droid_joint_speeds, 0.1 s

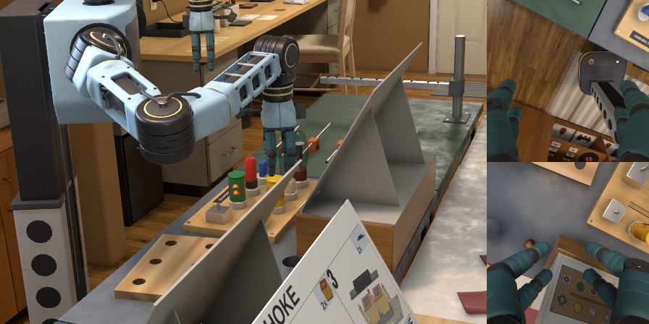R joints 62 61 -57 120 -99 103 142, 436 -261 204, -1 1 -100, -3 100 1, 38, tips 19 -27 131, 19 27 131, -19 27 131, -19 -27 131. L joints 89 111 -70 146 -74 99 -55, 280 327 285, -1 1 -100, -1 -100 -1, 112, tips 19 66 131, 19 -66 131, -19 -66 131, -19 66 131. Torso joints 759. Base. Camera 358 -1739 754, 0 94 -34, 100 -2 -5

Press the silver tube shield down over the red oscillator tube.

[0.01, -0.06, -0.02, -0.13, -0.03, 0.00, -0.07, 0.66, 0.000, 0.000, 0.000, 0.000, 0.000, 0.000, 0.000, 0.000, 0.000, 0.000, 0.000, 0.000, -0.04, -0.14, -0.01, -0.09, -0.04, 0.01, 0.05, 0.00, 0.000, 0.000, 0.000, 0.000, 0.000, 0.000, 0.000, 0.000, 0.000, 0.000, 0.000, 0.000, 0.000, 0.041, -0.136, 0.02]
